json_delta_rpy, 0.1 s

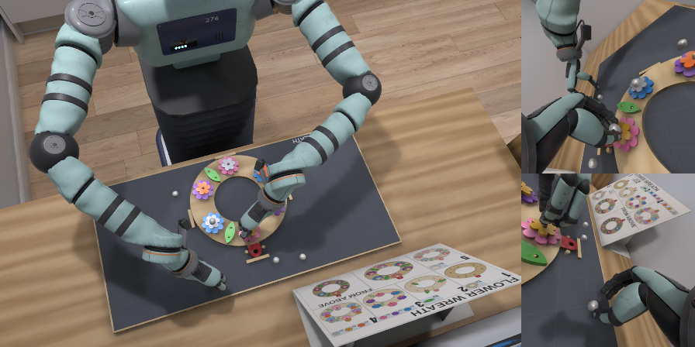R 637 -126 51, 0 0 -100, 71 71 0, 25, tips 12 20 105, 20 59 106, 6 58 105. L 543 2 70, 0 0 -100, -50 87 0, 8, tips 12 -27 105, 21 -48 106, 5 -49 105. Base. Camera 848 -121 1128, -38 17 -91, 30 95 5

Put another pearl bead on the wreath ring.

{"right": {"position": {"x": -0.5, "y": 0.2, "z": -1.9}}, "left": {"position": {"x": -0.5, "y": -0.5, "z": -1.3}, "grip": 0.00}}
